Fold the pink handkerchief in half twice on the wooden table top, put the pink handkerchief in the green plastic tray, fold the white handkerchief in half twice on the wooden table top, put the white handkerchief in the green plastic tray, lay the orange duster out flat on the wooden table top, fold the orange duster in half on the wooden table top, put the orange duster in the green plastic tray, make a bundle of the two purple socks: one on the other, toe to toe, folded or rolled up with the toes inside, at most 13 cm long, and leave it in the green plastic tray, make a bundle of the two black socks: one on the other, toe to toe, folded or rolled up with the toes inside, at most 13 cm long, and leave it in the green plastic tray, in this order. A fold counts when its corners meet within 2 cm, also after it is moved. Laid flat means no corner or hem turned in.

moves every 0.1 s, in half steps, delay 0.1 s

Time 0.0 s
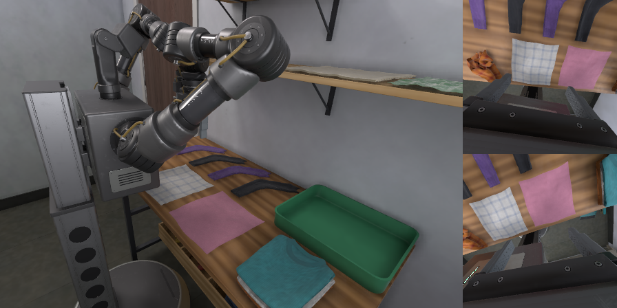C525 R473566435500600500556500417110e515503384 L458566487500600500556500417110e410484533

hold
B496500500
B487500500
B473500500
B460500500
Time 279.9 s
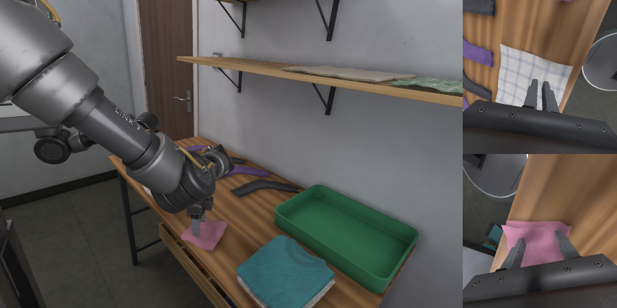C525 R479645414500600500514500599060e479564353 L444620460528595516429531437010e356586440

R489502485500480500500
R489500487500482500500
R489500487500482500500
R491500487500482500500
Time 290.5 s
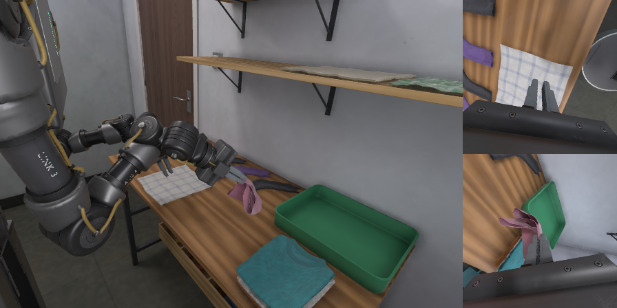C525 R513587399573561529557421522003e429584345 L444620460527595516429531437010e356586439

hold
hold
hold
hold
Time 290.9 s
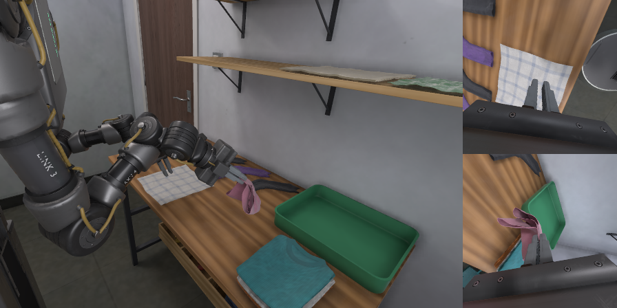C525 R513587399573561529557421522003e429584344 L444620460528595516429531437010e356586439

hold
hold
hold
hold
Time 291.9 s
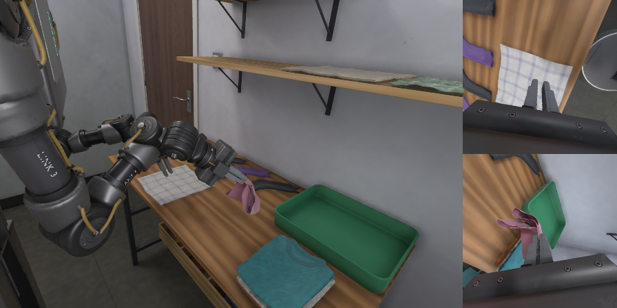C525 R513587399573561529557421522003e429584344 L444620460528595516429531437010e356586439

R502500498
hold
hold
hold
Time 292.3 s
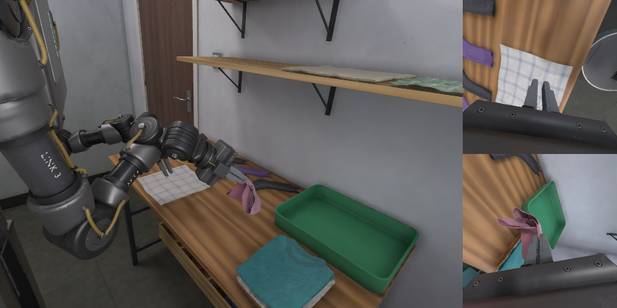C525 R513587399573561529557421522003e432584343 L444620460527595516429531437010e356586439

B503500500
B512500500
B526500500
B540500500
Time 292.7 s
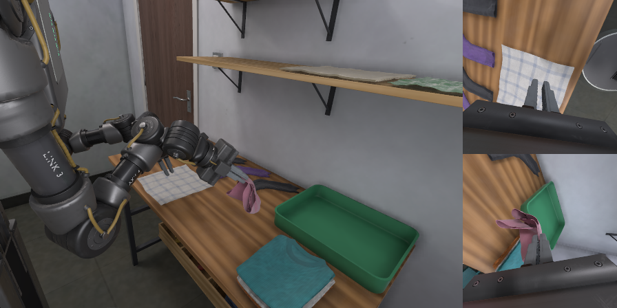C525 R515587400574561529557421522003e433584343 L446620461528595516429532437010e358586440

B550500500
B558500500
R504502502 B563500500
B565500500
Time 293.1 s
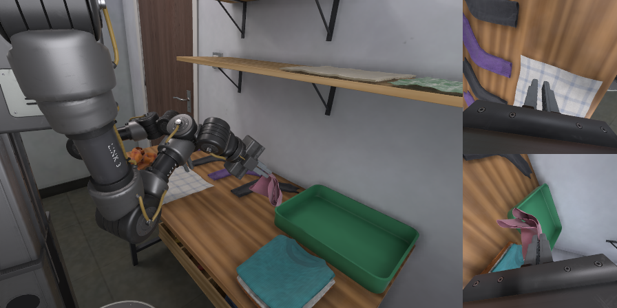C525 R535587411573561529557421523003e451584353 L466620472527595516429531437010e375586450

B564500500
B559500500
B551500500
B540500500
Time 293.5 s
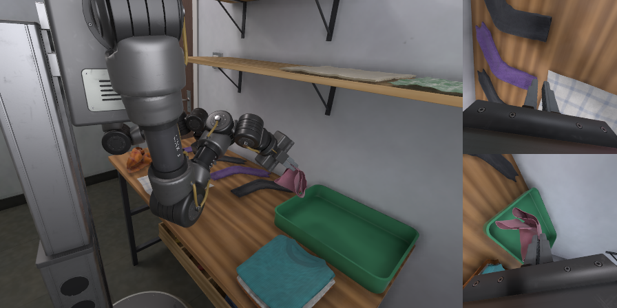C525 R557588424573561529557421523003e473584366 L489621485527595516429531437010e398586463

L494496498500500498500 B528500500
B514500500
hold
hold
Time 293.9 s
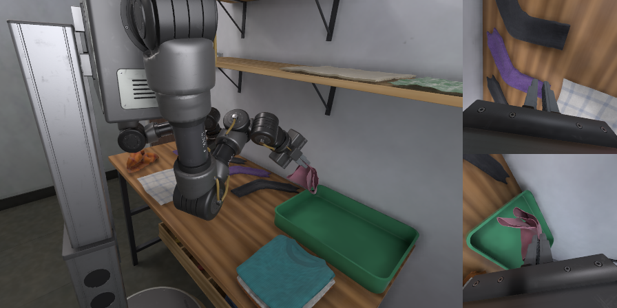C525 R566588429573561529557421523003e484584372 L497621490528595515429531437010e409586469

L496498498
hold
hold
hold
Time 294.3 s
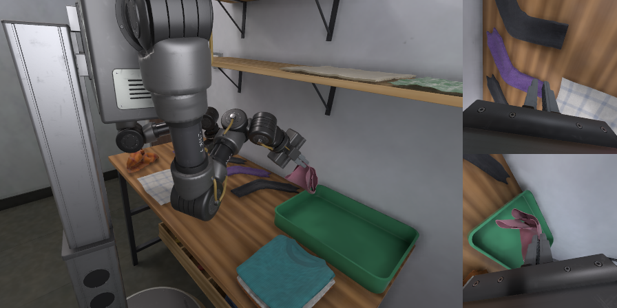C525 R565587428573561529557421522003e484584372 L497620489528595516429531437010e408586469

hold
hold
hold
hold
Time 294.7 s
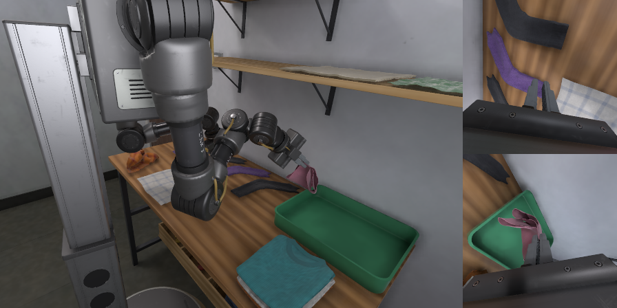C525 R565587428574561529557421522003e484584372 L496620489528595516429531437010e408586469

hold
hold
hold
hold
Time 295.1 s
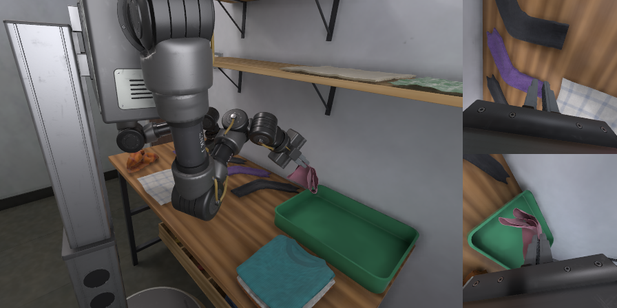C525 R565587428573561529557421522003e484584372 L497620489528595516429531437010e408586469

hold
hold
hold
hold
